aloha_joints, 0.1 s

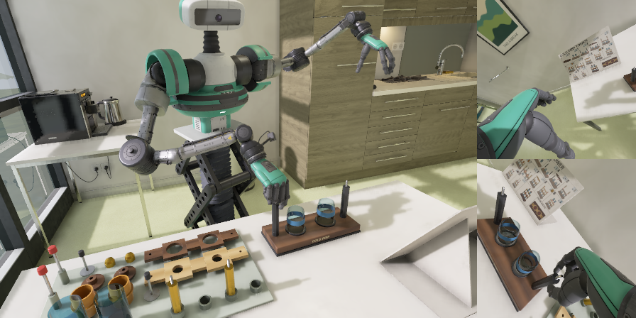R joints 31 37 -47 116 18 -79 48, 473 -111 884, 1 -3 -100, 100 9 1, 13, tips 15 28 124, 16 67 125, 7 45 69, -10 42 62, -22 41 56. L joints 88 98 -56 103 93 -81 6, 410 489 1205, 0 0 -100, -100 1 0, 96, tips 15 12 123, 21 -106 124, 4 -106 125, -13 -107 122, -28 -104 102. Torso joints 307. Base. Camera 952 -597 1309, -74 55 -38, 62 79 -5
[1.536, 1.704, -0.979, 1.798, 1.631, -1.411, 0.111, 1.00, 0.015, 0.012, 0.123, 0.021, -0.106, 0.124, 0.004, -0.106, 0.125, -0.013, -0.107, 0.122, -0.028, -0.104, 0.102, 0.545, 0.651, -0.822, 2.019, 0.306, -1.380, 0.833, 0.14, 0.015, 0.028, 0.124, 0.016, 0.067, 0.125, 0.007, 0.045, 0.069, -0.010, 0.042, 0.062, -0.022, 0.041, 0.056, 0.307, 0.000, 0.000, 0.000]

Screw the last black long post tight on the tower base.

[1.536, 1.703, -0.979, 1.798, 1.631, -1.411, 0.111, 1.00, 0.015, 0.012, 0.123, 0.021, -0.106, 0.124, 0.004, -0.106, 0.125, -0.013, -0.107, 0.122, -0.028, -0.104, 0.102, 0.545, 0.651, -0.821, 2.019, 0.306, -1.380, 0.833, 0.07, 0.001, 0.033, 0.124, 0.030, 0.061, 0.125, 0.007, 0.045, 0.068, -0.010, 0.042, 0.062, -0.021, 0.041, 0.056, 0.307, 0.000, 0.000, 0.000]
